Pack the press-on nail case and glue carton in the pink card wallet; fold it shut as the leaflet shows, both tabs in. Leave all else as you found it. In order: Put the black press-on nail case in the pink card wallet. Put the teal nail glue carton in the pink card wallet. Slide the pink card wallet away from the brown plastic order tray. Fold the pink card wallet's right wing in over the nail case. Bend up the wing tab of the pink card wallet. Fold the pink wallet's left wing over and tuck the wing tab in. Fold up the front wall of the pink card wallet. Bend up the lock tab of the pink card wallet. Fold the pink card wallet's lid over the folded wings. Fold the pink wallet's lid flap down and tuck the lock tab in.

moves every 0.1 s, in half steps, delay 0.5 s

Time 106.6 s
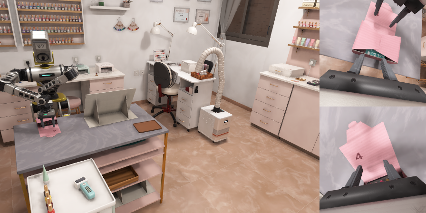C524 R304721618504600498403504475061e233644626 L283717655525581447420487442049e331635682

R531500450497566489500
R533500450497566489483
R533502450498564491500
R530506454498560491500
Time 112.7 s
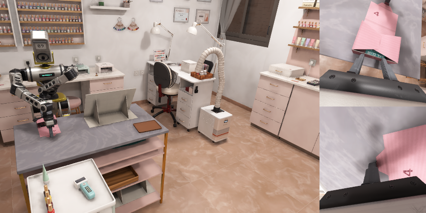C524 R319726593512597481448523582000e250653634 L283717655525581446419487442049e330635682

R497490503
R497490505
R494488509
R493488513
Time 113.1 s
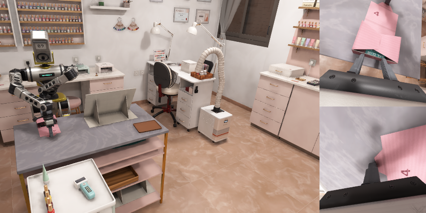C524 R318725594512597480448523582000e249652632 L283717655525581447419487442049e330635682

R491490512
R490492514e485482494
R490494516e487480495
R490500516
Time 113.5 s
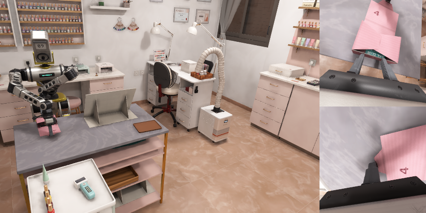C524 R318723594512597480448523582000e247650632 L283717655525581447419487442049e330635682

R490504516
R490510516
R493512511
R501508496505500503500
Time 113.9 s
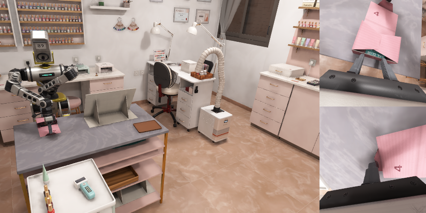C524 R316720597512597481448523582000e245647630 L283717655525581447419487442049e330635682

R510506484511500507500
R510510486511500507500
R506522493509498504500
R503526497505498503500
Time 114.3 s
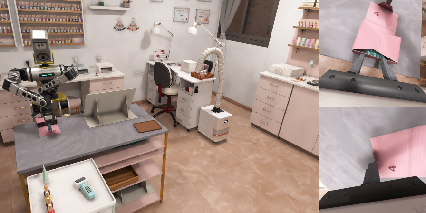C524 R314720601512597481448523582000e242644629 L283717655525581446419487442049e330635682

R500522498503500503500
R500514498
hold
hold
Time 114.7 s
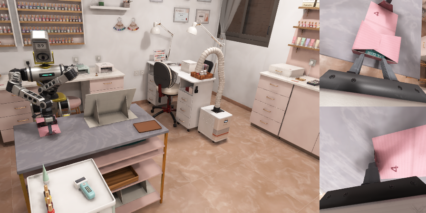C524 R315723599508599487447515584000e246648631 L283717655525581447419487442049e330635682

R500500502
R499500504
R497500503
R497500503
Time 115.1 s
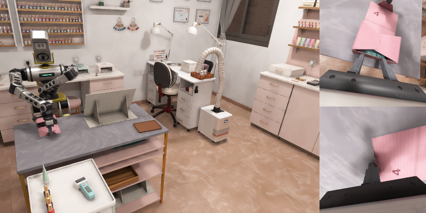C524 R315726598506599490447512584000e249652633 L283717655525581447419487442049e330635682

R498496501
R498490501
R498482501503500503500
R497476503507500504500
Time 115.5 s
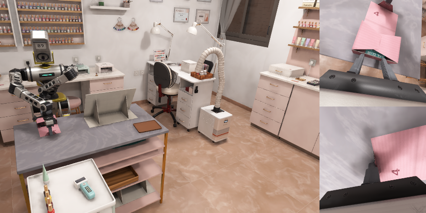C524 R315726599506599490447512584000e249651633 L283717655525581447419487442049e330635682

R496470507509500504500
R494466509509500506500
R490462514512500509500
R487460519516500510500
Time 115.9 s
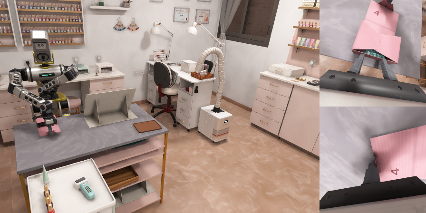C524 R315725599507599489447512584000e248650632 L283717655525581447419487442049e330635682

R484462525517500513500
R481464528519500513500
R477468534521500514500
R476472537523498514500
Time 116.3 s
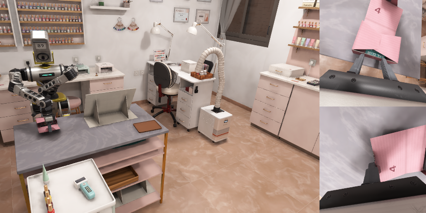C524 R314718600503600496446505584000e249648632 L283717655525581447419487442049e330635682

R473480541523498516500
R473488543521500515500
R480500547521500514500
R493510546520500511500
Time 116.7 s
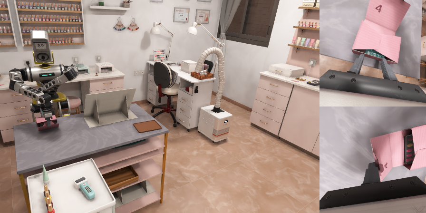C524 R311709606495599509447489584000e250645633 L283717655525581447419487442049e330635682

R505530536512500509500
R515544524
R518554517502500500500
R517552515504500501500
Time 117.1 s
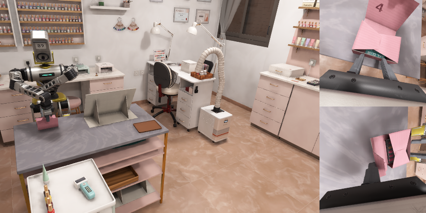C524 R305705615484596525449471581000e250644634 L283717655525581447419487442049e330635682

R506524516
R493492519503500503500
R485478521505500503500
R484480523507500504534
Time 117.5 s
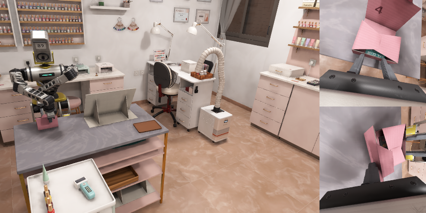C524 R307712622479593532450462578000e254649636 L283717655525581447419487442049e330635682

R490492516509500506500
R494504509511500507540 L502504500501500502500
R496516507513500507535 L502502499493500511500
R494518509511500507536 L500500500487504517500
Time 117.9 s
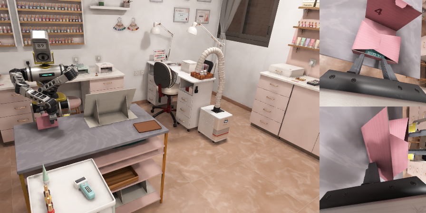C524 R307715626478591535451459577000e256652637 L283717655525581447419487442049e330635682

R490516516507500506500 L499500506494520509500
R486508521501500502504 L497502512504536493500
R480496530 L495504511508542483500
R476484537 L497506512513542481500
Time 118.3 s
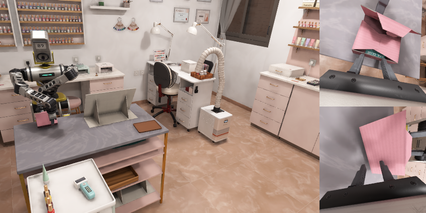C524 R305714629474588541453452574055e255652637 L283717655523581446420485443049e331635682

R476478537e457470473 L499506512513536481500
R478482532500500500493 L500506510510528486500
R484490523495500497500 L501504504506516493500
R490500516488500491493
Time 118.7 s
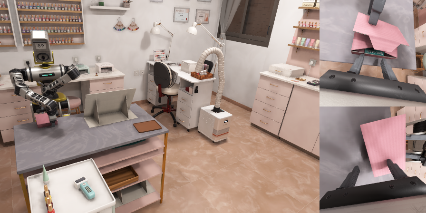C524 R303716633471585545455447572080e255655637 L283718656511580441411482458049e336633684

R494508509484500488500 L500500500
R497512503483500487500
R500514502484500490500
R500510500484500490500
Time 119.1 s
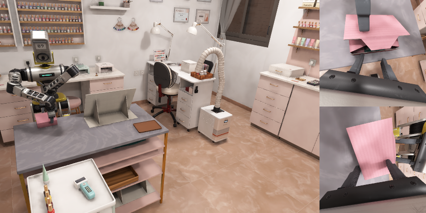C524 R298713641473586543454449573073e244648630 L282719658507584446402496482049e335628685

R500506500487500493500
R500504500491500494500
hold
hold
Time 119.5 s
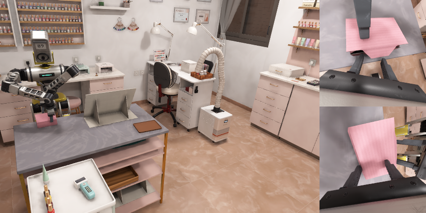C524 R297714642480592533450462578068e239646628 L282719658507584446402496481049e335628685

hold
hold
hold
hold
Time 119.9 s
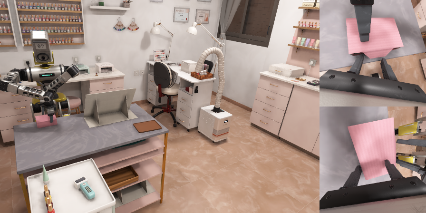C524 R297716642485596525448471581068e236644627 L282719658507584446402496481049e335628685

hold
R500506500 L501500496498492500500
R500510500 L501500494499484498500
L502502492499480498500
L504502493496480499500
L501502494496480499500
L501502494498482500500
hold
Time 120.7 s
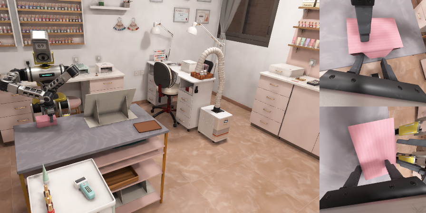C524 R297716642485596525449471581068e236644627 L283719658508583445402496479049e334628685

hold
L500500500500500500500
hold
hold
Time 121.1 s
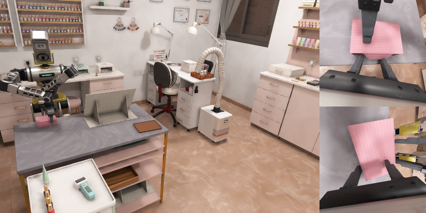C524 R297717642485596525448471581068e236644627 L283719657518582446407497465049e331631683

hold
hold
R500502500 L500500500500500498500
L500502498501500496500
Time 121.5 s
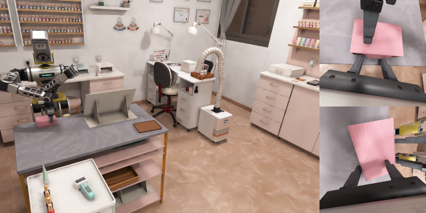C524 R297717642485596525448471581068e236644627 L283719656520582447408497461049e330631683

L500502498501498496500
L502500499503496497500
R500502500 L502500499503494497500
L501502496501494496500
L500502498501494496500
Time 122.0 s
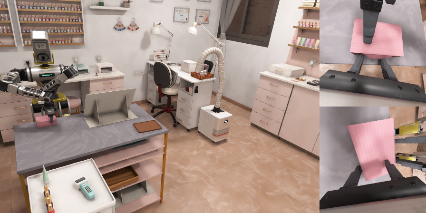C524 R297717642485596525448471581068e236644627 L283719656521582447408498461049e330631682

R500502502 L501502496501494496500e501514496
L501502496501494496500e501520496
R500504500 L503502497501492496500e501520496
L501500496500490498500
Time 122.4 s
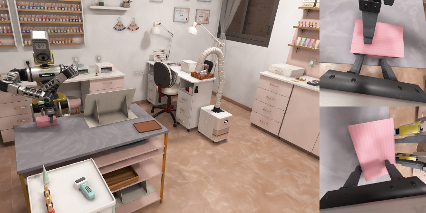C524 R297717642485596525448471581068e236645627 L283719656525582449409501458049e328631682

L501500496500490498500
hold
L503500497
hold
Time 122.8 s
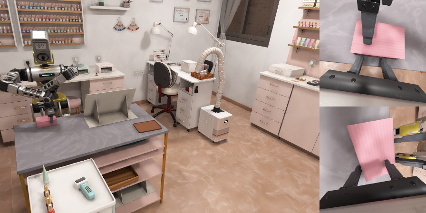C524 R297717642485596525448471581068e236645627 L283720655530582451412504453049e327634681

hold
hold
hold
hold
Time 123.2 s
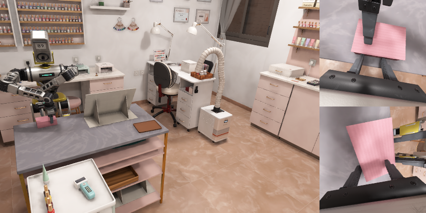C524 R297717642485596525448471581068e236645627 L283720655533582453414505449049e326636681

R500496498 L500500502
R501488494500500500513 L498498510
R505470487 L505486528500500502500
R502454482500502500506 L518470544503500505515
R480448472 L535452552512498511500
R452450461 L547440553520498517515
R432454457 L548438549524500520500
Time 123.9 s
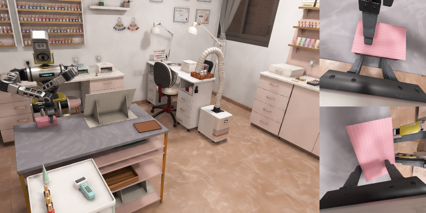C524 R297717642484596525448471580068e237645627 L283720655533582453414505449049e326636681

R428458459 L543444542524500518505
R432464465 L534460531519500515500
R444472470 L522474520512500509500
R458480477 L510488509507500504500
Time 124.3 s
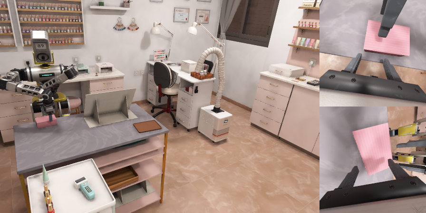C524 R296709638485596525449471581085e234641627 L287714664530585456414503449064e333631684

R473488485 L503496503
R487494493
R497498497500500502500
R500500500
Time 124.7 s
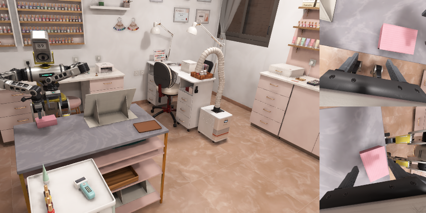C524 R281700629485596525449471581085e219636624 L297702672518594471414500449080e354624697

hold
hold
hold
hold
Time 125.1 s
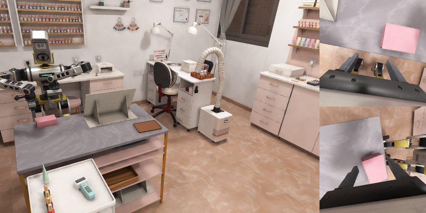C524 R275696626485596525449471581085e212635624 L298700674516595474414500449080e356623700

hold
hold
hold
hold
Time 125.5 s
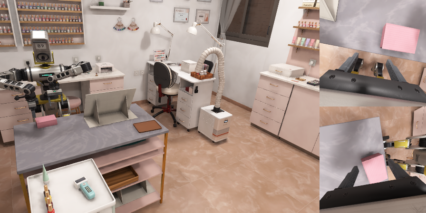C524 R275696626484596525449471581085e213635624 L298700674516595474414500449080e356623700

hold
hold
hold
hold
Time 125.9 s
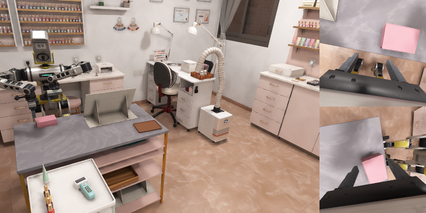C524 R275696626484596525449471581085e213635624 L298700674516595474414500449080e356623700

done
